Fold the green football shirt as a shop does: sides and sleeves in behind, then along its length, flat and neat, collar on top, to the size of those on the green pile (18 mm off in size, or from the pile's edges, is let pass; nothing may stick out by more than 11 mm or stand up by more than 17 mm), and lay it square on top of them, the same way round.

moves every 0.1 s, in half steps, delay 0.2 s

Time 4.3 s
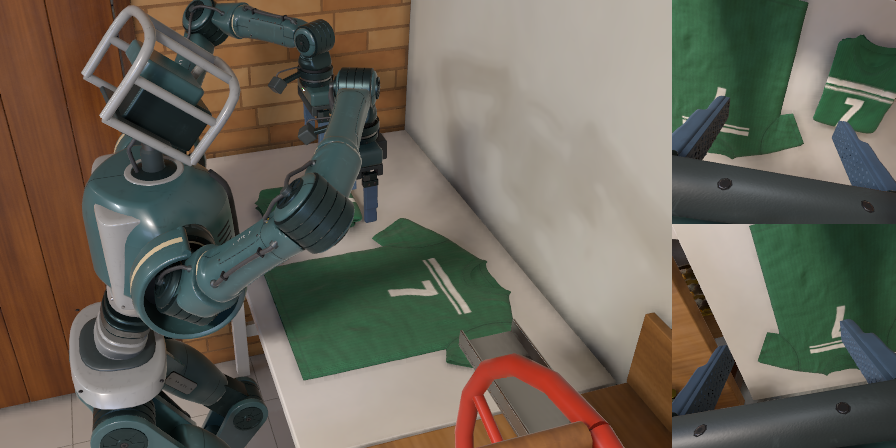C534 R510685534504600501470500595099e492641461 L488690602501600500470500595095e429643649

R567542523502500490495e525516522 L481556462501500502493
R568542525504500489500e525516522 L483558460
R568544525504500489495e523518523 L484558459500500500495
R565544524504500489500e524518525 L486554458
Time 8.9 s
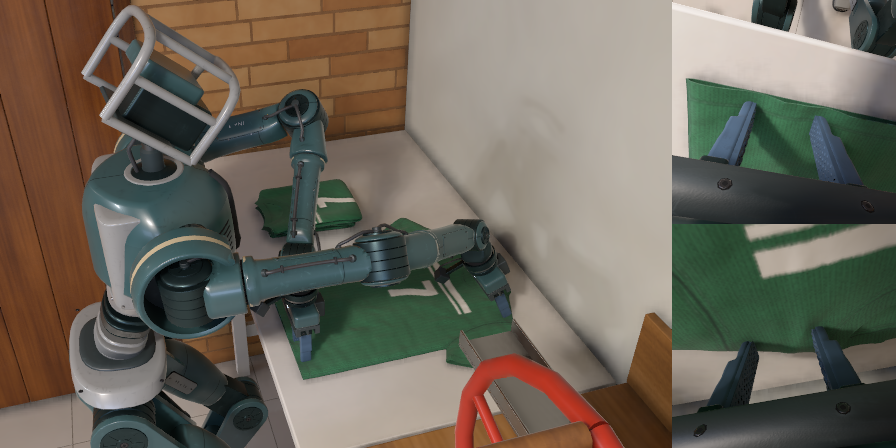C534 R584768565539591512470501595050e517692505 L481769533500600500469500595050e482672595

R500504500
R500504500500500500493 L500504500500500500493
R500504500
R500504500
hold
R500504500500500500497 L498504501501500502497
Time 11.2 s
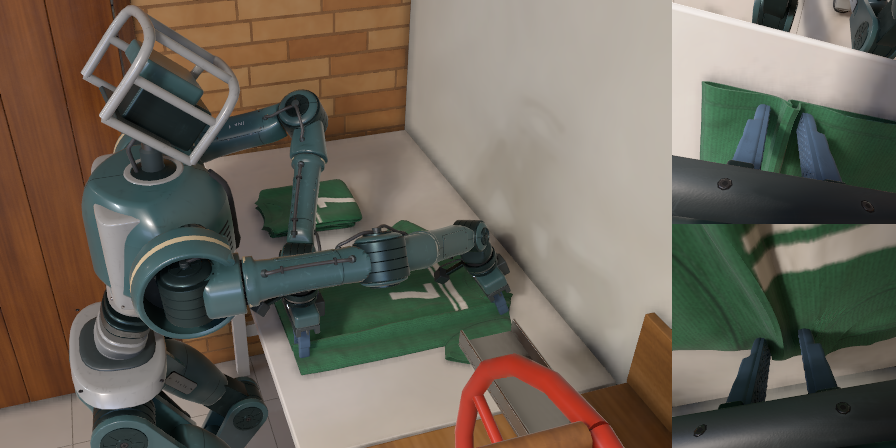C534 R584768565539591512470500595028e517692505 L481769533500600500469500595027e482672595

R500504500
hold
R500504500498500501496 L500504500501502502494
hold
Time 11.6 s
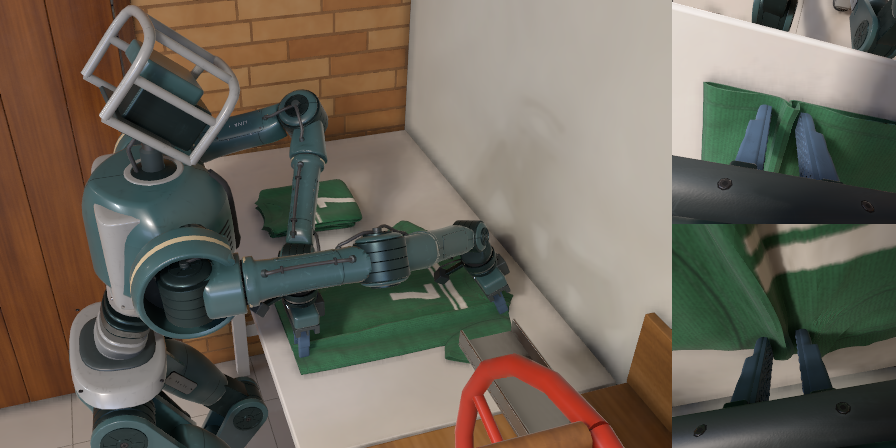C534 R584768565539591512470500595023e517692505 L481769533501600500469500595024e482672595

L499504503500500500500
hold
R500504500500500500495 L499504503500500500496
hold
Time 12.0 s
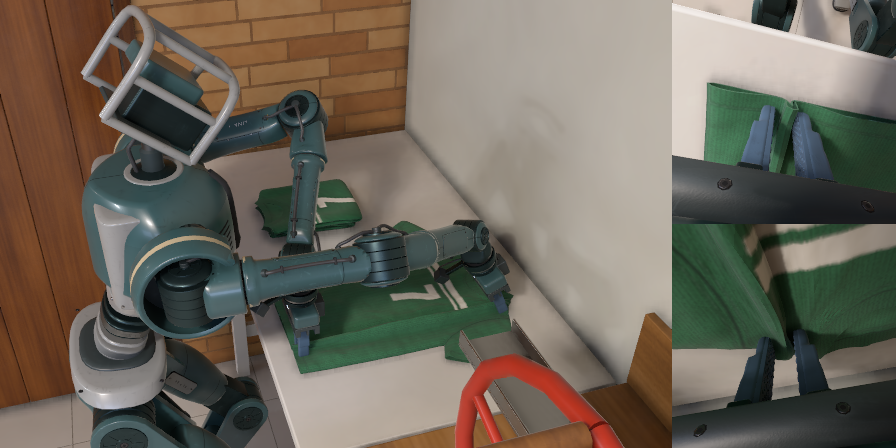C534 R584768565539591512470500595019e517692505 L481769533500600500470500595018e482672595

L500504500
hold
R500504500500500500496 L500504500501500502495
hold
L498504501500500500500
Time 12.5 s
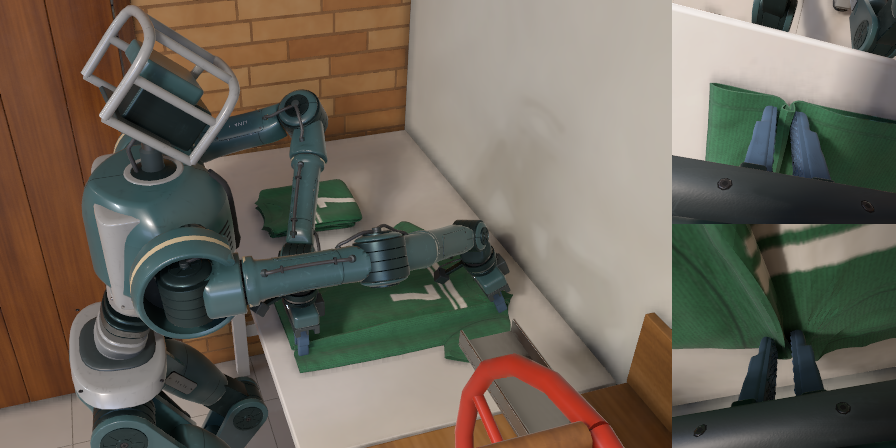C534 R584768565539591512470500595014e517692505 L481769533500600500470500595015e482672595

hold
R502504499501500502494 L501504502500500500495
R502504499501500502494 L500504500500500500495
R500504500500500500500
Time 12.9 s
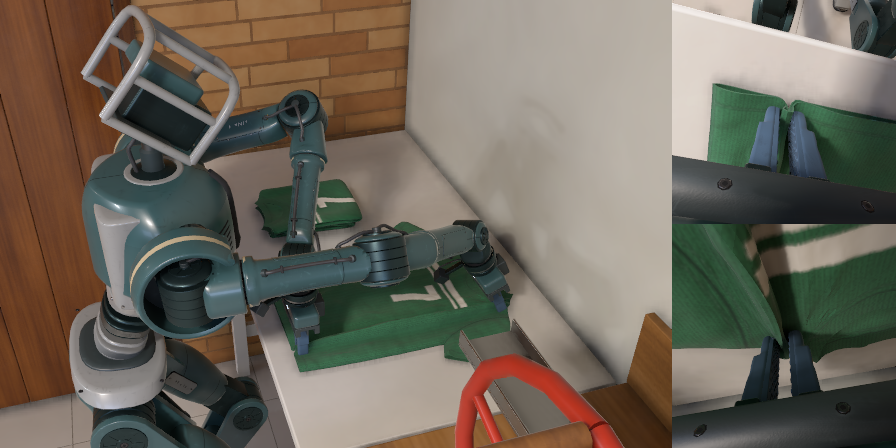C534 R584768565539591512470500595011e517692505 L481769533500600500470500595011e482672595

hold
hold
hold
hold
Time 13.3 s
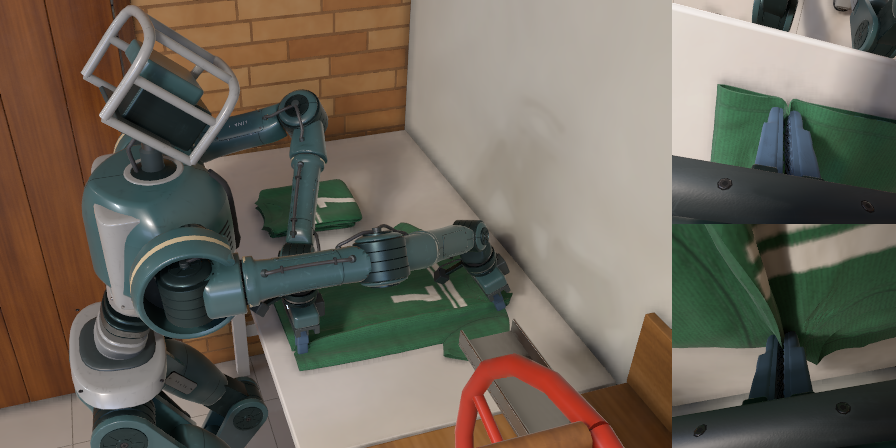C534 R584768565539591512470500595003e517692505 L481769533501600500470500595004e482672595

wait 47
R500500500 L499498503
R500494500 L499490503
R500484500 L499484503
R501476502 L500478500
R499472503 L498472501
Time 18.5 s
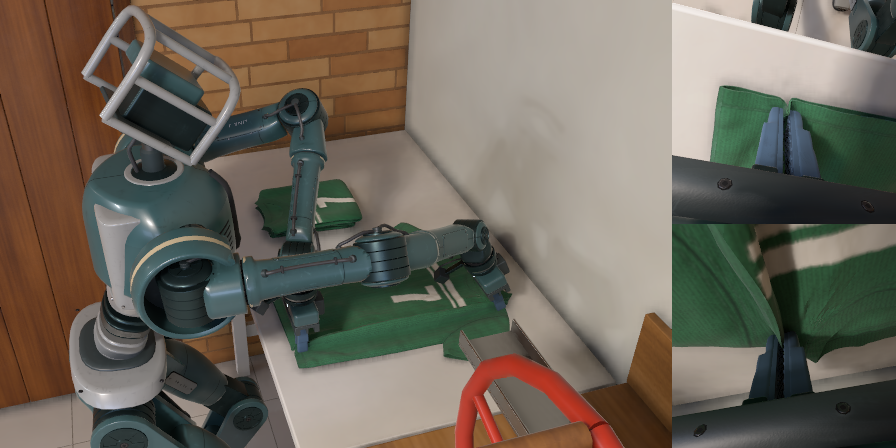C534 R584767565539591512470500595003e517692505 L481767533500600500470500595004e481671596

R500468504 L499468503
R500462504 L498462505
R500458504 L498458505
R498454505 L497454508501500502500
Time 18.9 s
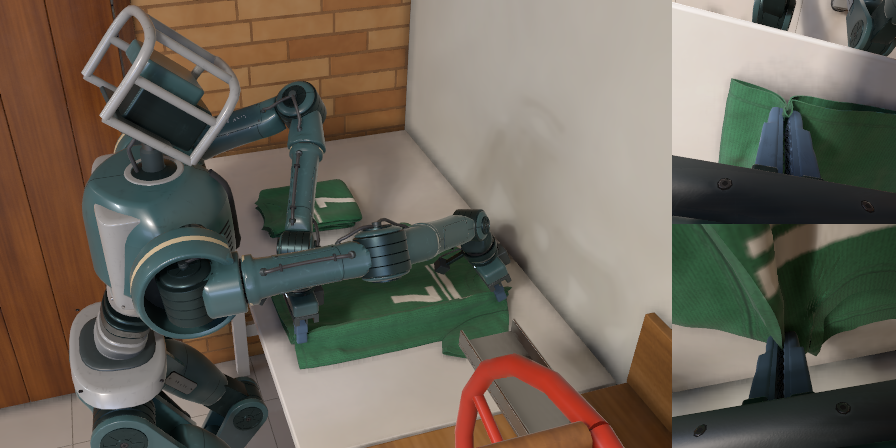C534 R584760566539591512470500595003e517688504 L481760534501600500470500595004e480667599

R497450508 L498450510
R500444509500502500500 L496446517500502500500e483468527
R498442510500504500500 L494442522500504500500e479464533
R498436510500506500500 L492438527500506500500
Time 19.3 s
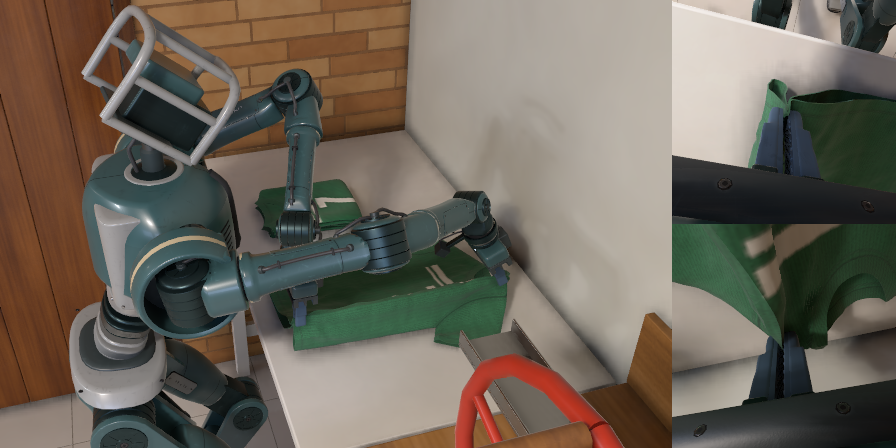C534 R584751567539591512470500595003e517684504 L480751535500600500470500595004e478664602

R498436510500506500500 L490436533500506500500
R499434507500508500500 L490434537500508500500
R500434504500510500500 L492434536501510502500
R501434502500510500500 L492436536501510502500
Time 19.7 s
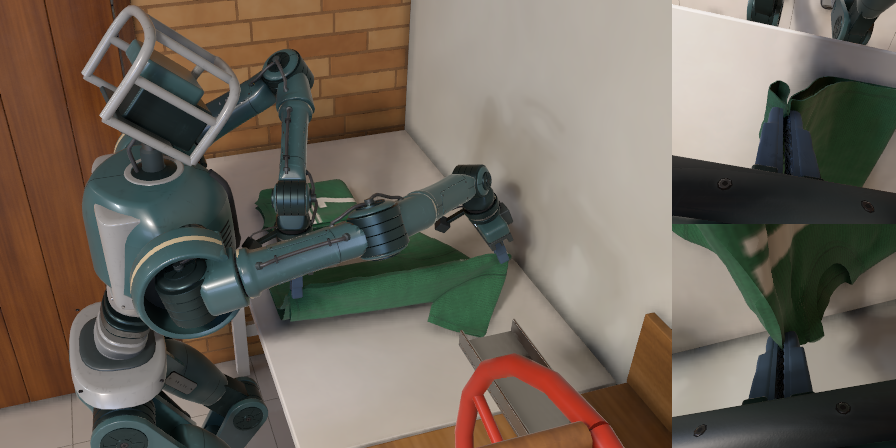C534 R583738569539591511474500597003e515678505 L479738542501600500474500597004e474657610

R501438497500510500500e488470512 L493438538503510501500
R501440493503512501500e488470507 L492440543504512500500
R503440488504516500500 L493442544505516502500
R504442483506518499500 L495442548505518502500e467484540
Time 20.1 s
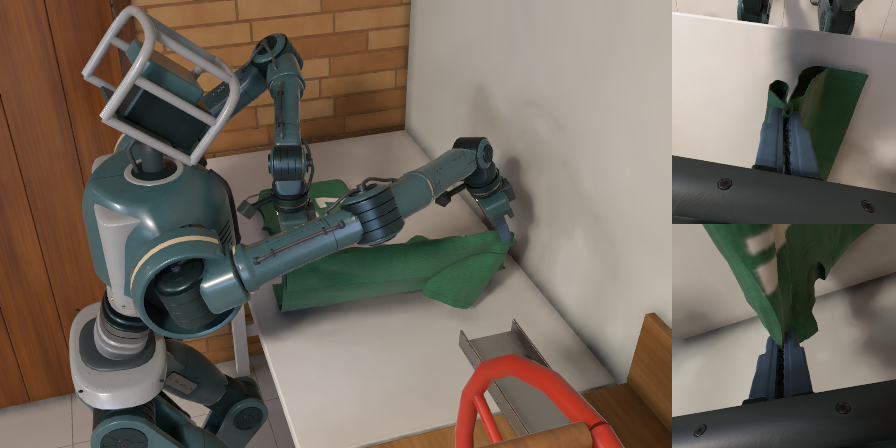C534 R583723569540591508482499598003e513670508 L477723551500600501483499598004e466652623

R502444480507520501500 L496444552507520501500
R502444475509522500500 L498444555511520500500
R503446472511522500500 L500448556512522502500
R502448469511524500500 L505448557512524502500
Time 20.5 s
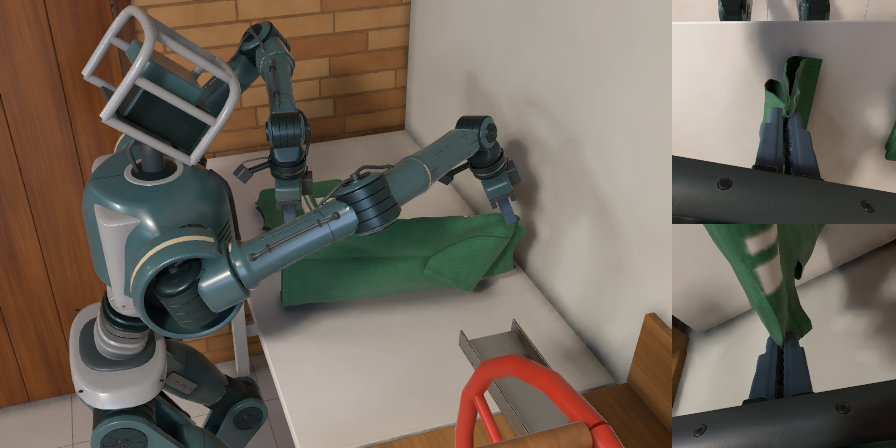C534 R583713566540591507494495600003e511666506 L476713560500600505495495600004e461649629

R500450465511524500500 L505450557511524500500
R499454463511524500500 L509452555513524499500
R498456460511524500500 L512456554513524499500
R499456457510526498500 L519458553513526499500
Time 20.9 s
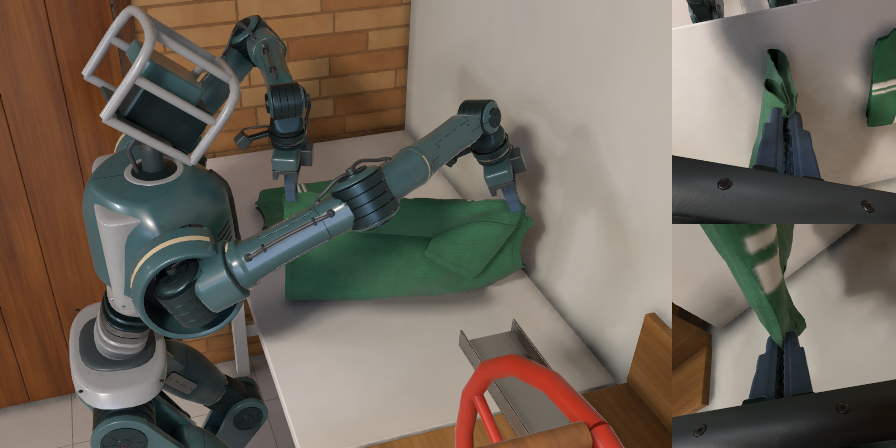C534 R584702559542590507511487599003e510661501 L477702572502599512511488599004e455649636

R497458453510528498500 L522460551510528498500e469488518
R497460449512530497500 L531458556512530497500e456476515
R495458448511532495500 L536458558511532495500e451472513
R494458446511534495500 L545458563511534495500e453476512
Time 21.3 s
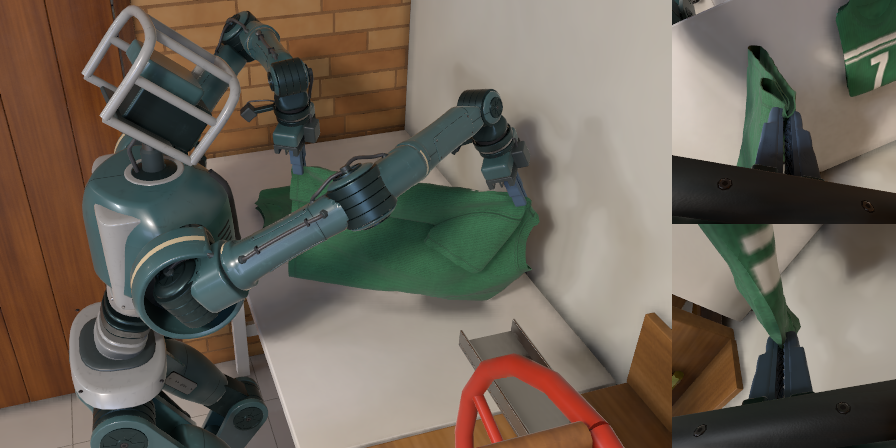C534 R583692549545589506532478592003e508654491 L482692584507598520532478592004e447646641

R493460449511534495500 L551460563513534494500e466486512
R491464449510536493500 L557462562512536493500e480500515
R489464450512536493500 L566464561512538493500e481498511
R489468455511534491500 L569468559511536491500e486500508
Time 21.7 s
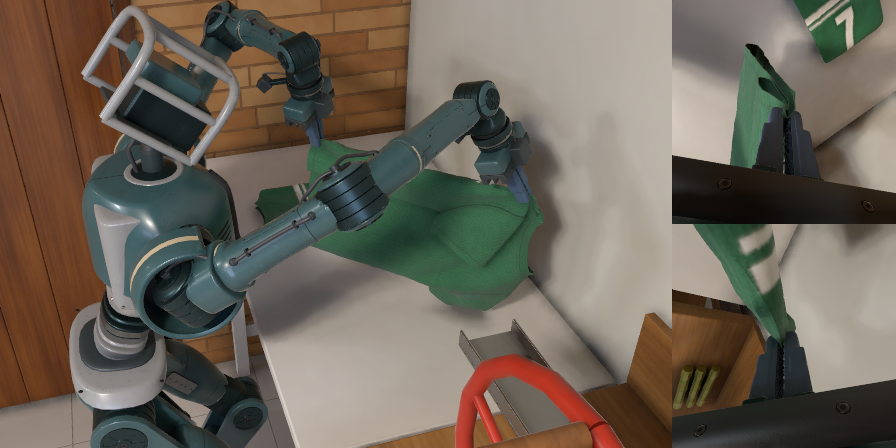C534 R582685539549587502550470581003e505650485 L490685596515596525550471582004e441643643

R490470461509532492500 L571472552511534491500e497506508
R492474466509532492500 L575478548510532489500e508512509
R494480472509530492500 L576482544509528490500e512514508
R499488478509526490500 L573486538509526490500e515514504
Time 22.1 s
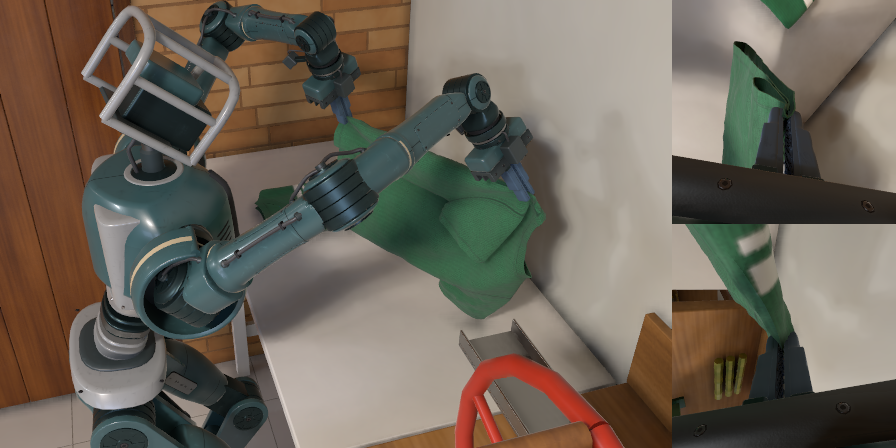C534 R580677529554584495567460562003e500644477 L506678609529592527568461562004e439645646

R504492485507522491500 L568492532509522490500e516514502
R510496489507520491500e503506497 L572496530509520490500e517514499
R514496492506518489500e506508499 L576498530506520489500
R519498494504516489500 L577498528506518489500
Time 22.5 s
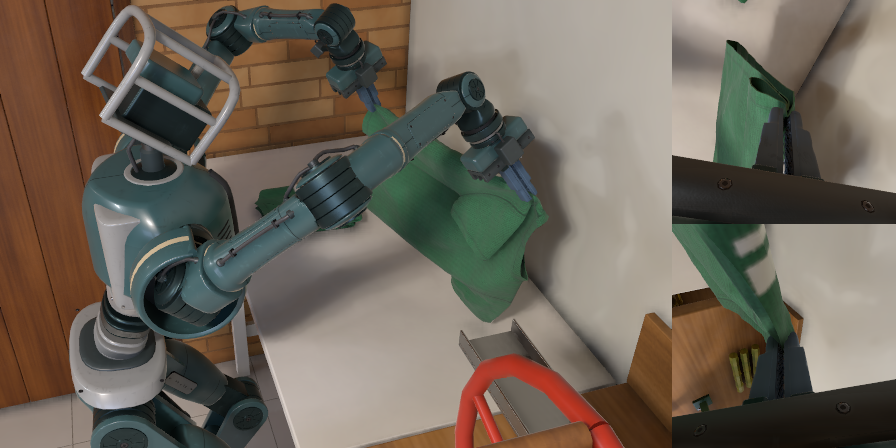C534 R580675526559580490574452547003e499643476 L521676616540588526574452548004e443648646

R525496498504516489500 L579496527506518489500
R530496500507516491500 L583496525506516489500
R534498503507516491500 L583498525504514489500
R534498503504514489500 L579500522504514489500
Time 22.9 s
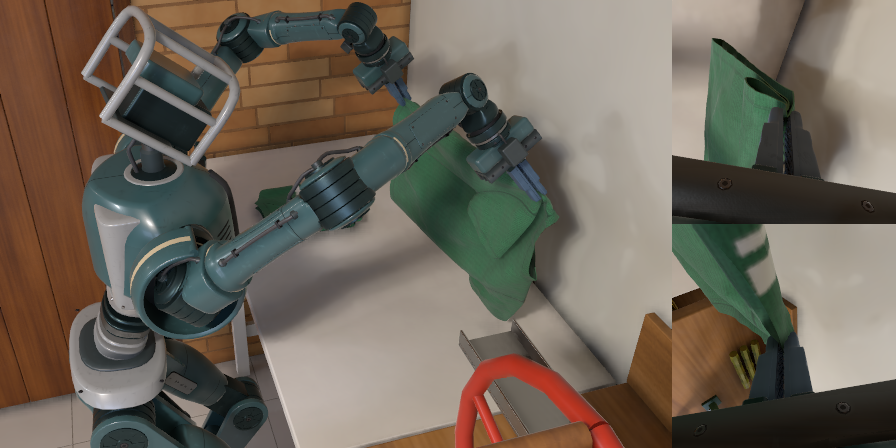C534 R584675525563576486575446538003e500644477 L536675622548584524575446538004e447650646

R535500506502510490500 L574498520504512489500
R535498506503508492500 L569498518504510489500
R535498506503508492500 L565498513502508490500
R534498507503506492500e519524524 L558500514503506492500
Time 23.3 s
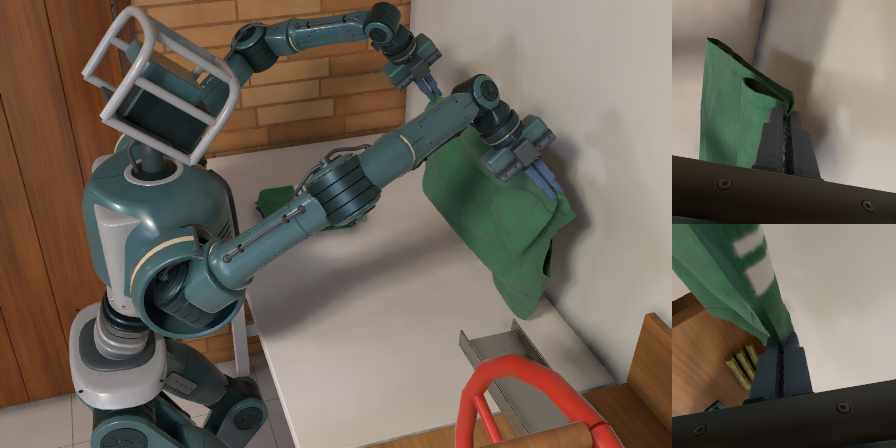C534 R593675526567572482574439529003e503646484 L554675627557579522574439528004e456655641

R532500508501506493500e519526524 L552498515501506493500
R530500504502504495500 L544498511502504495500
R527498506502504495500 L539498509502504495500
R522500506500502496500 L534498507502502495500
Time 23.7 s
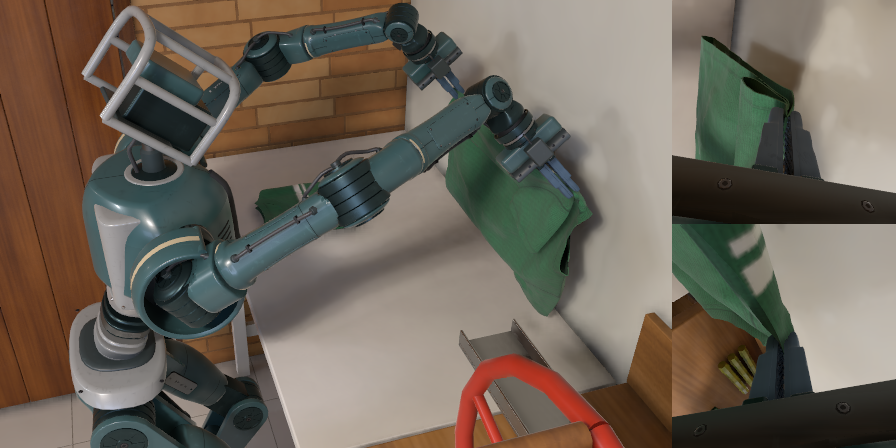C534 R599675527569570480572435524003e506651490 L565675630561577521573436525004e463658636

R519500505500502496500 L527500506500502496500
R517500504 L519500505501502497500
R512498502 L515498504
R505500502 L507498501501500497500
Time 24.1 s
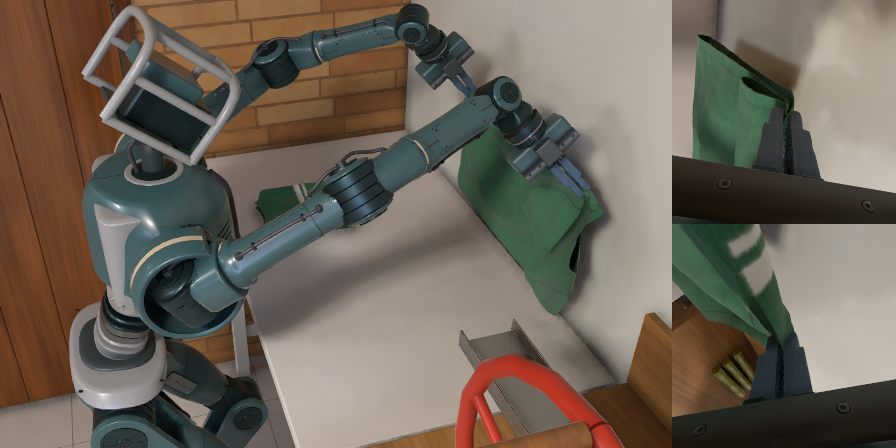C534 R604675528570568480571433523003e507653494 L571675631563575520571434523004e466660632

hold
hold
R500498500 L501500502
hold
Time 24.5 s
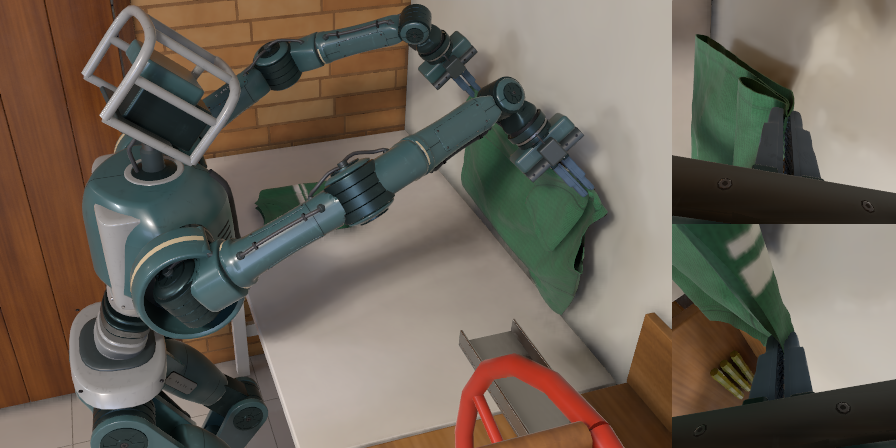C534 R604675529570568480571433523003e508654495 L572674632564574520571433523004e467660632

hold
hold
hold
hold
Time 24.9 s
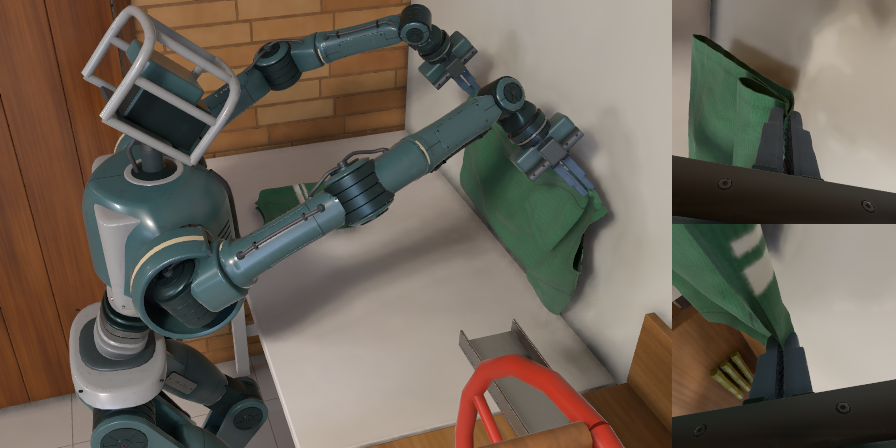C534 R604674528570568480571433523003e508654495 L572675632564574520571433523004e467660631

hold
hold
hold
hold
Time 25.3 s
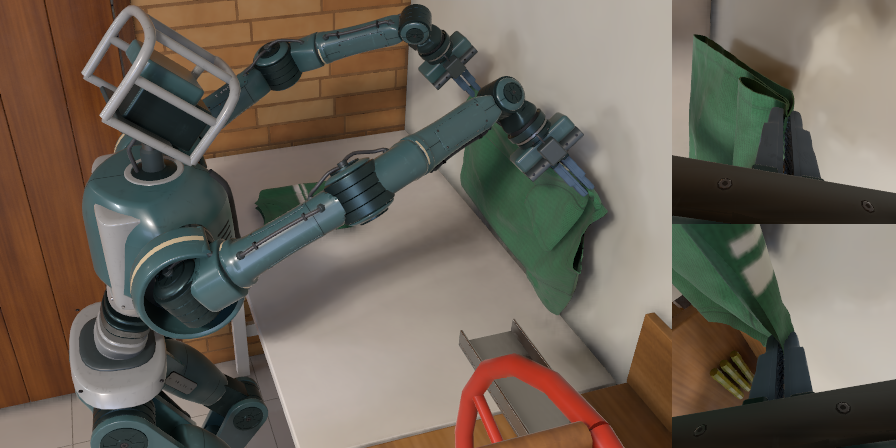C534 R604674528570568480571433523003e508654495 L572675632564574520571433523004e467660631

hold
hold
R497502499 L497502499
R495506498 L493506499
R489512496 L489512496
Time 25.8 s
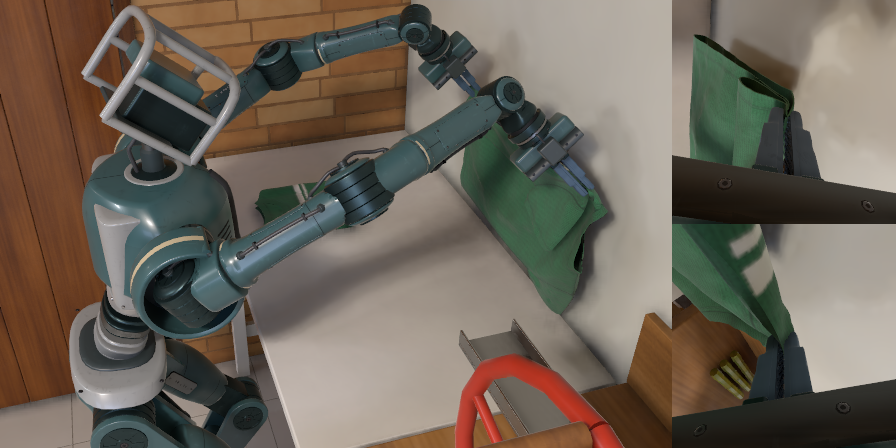C534 R604675528570568480571433523003e508654495 L572675632564574520571433523004e467660632

R485516496 L487516495
R482522495 L482520495e482496523
R478524494 L477524492
R473530492 L473530492499500503500
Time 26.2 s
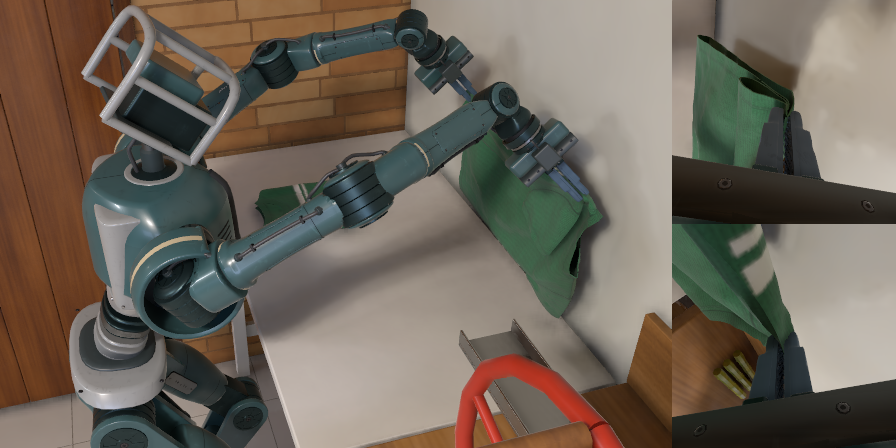C534 R602678528571568480571433523003e507652490 L569678631564574520571433523004e464660636

R470532491 L470534491
R467538488501500502500 L466538491
R464542487 L462540488
R461544486499500503500e501508458 L460542489
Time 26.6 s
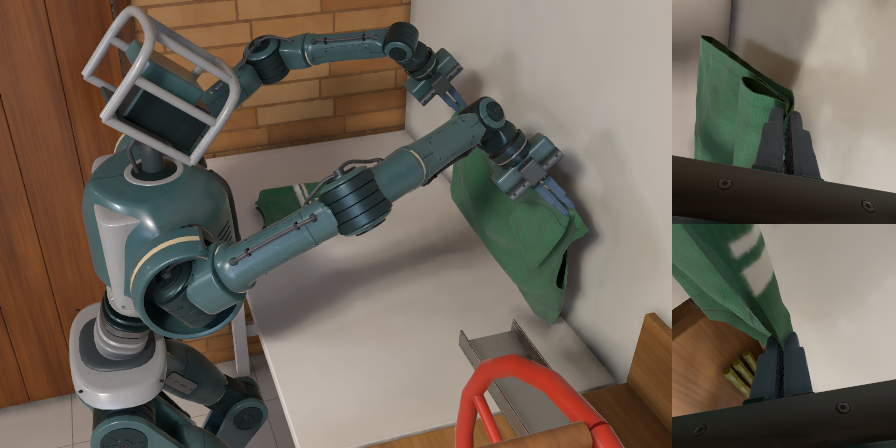C534 R596683526571568480571433523003e506651484 L564684629563575520571434523004e461661641

R460542489 L461544486499500503500
R460544489 L460544487
R460544487499500503500 L460544487499500503500
R460542487 L458542490499500503500
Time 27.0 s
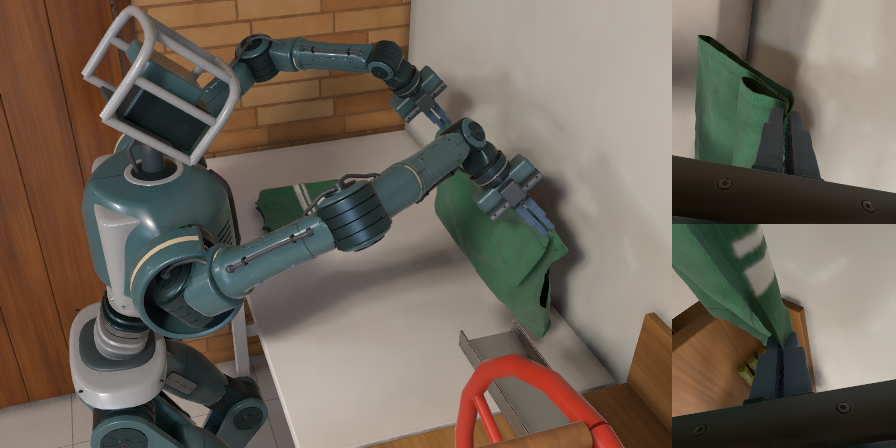C534 R588693523570569480571434523003e506652475 L556693626563575520572434523004e455662648

R460544487500502504500 L460544489e478504520
R460544487 L460544487500500504500
R460544487e501516471 L460542487
R460542487499500503500e506526469 L460542487
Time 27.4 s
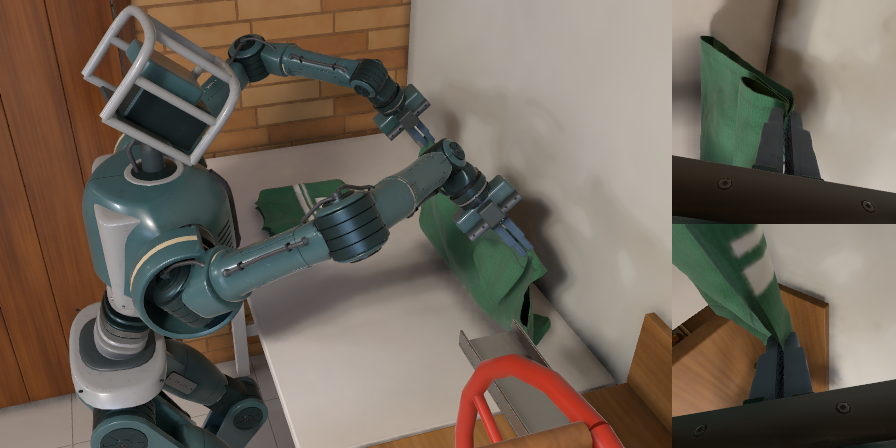C534 R580702521569570479573435523003e505652469 L547702624562576520572435523004e451664653

R460544487500500504500 L458544488499502503500
R460542487 L460542487
R460544487499500503500 L458544488499500503500
R460544487 L460542487500500504500
